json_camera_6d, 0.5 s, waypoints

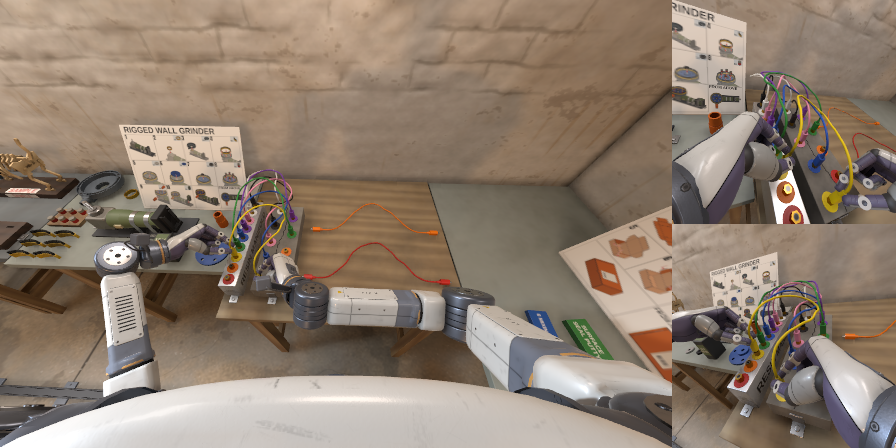R -205 137 606, -76 35 54, 3 -82 58, 0, tips 20 36 124, 17 54 125, 7 45 63, -10 42 56, -22 41 51. L -301 64 626, 79 39 48, -4 80 -59, 0, tips 15 -36 125, 16 -55 126, 6 -44 74, -10 -40 66, -21 -39 59. Base. Head 0 52. Camera 655, 0 -62 -78
{"right": {"position": [-0.205, 0.137, 0.606], "rotation": [-0.644, -0.459, -0.613, 0.034, -0.817, 0.576], "gripper": 0.000, "thumb": [0.020, 0.036, 0.124], "index": [0.017, 0.054, 0.125], "middle": [0.007, 0.045, 0.063], "ring": [-0.010, 0.042, 0.056], "little": [-0.022, 0.041, 0.051]}, "left": {"position": [-0.301, 0.064, 0.626], "rotation": [0.612, -0.450, -0.650, -0.036, 0.805, -0.592], "gripper": 0.000, "thumb": [0.015, -0.036, 0.125], "index": [0.016, -0.055, 0.126], "middle": [0.006, -0.044, 0.074], "ring": [-0.010, -0.040, 0.066], "little": [-0.021, -0.039, 0.059]}, "base": [0.000, 0.000, 0.000], "head": [0.000, 0.901]}

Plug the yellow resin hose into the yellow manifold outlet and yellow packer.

{"right": {"position": [-0.204, 0.149, 0.619], "rotation": [-0.663, -0.461, -0.590, 0.036, -0.807, 0.589], "gripper": 0.000, "thumb": [0.016, 0.045, 0.122], "index": [0.018, 0.044, 0.122], "middle": [0.007, 0.045, 0.063], "ring": [-0.011, 0.042, 0.057], "little": [-0.021, 0.041, 0.051]}, "left": {"position": [-0.305, 0.073, 0.637], "rotation": [0.612, -0.453, -0.649, -0.036, 0.803, -0.594], "gripper": 0.000, "thumb": [0.016, -0.049, 0.121], "index": [0.018, -0.043, 0.121], "middle": [0.006, -0.044, 0.069], "ring": [-0.010, -0.040, 0.061], "little": [-0.020, -0.039, 0.055]}, "base": [0.000, 0.000, 0.000], "head": [-0.002, 0.900]}
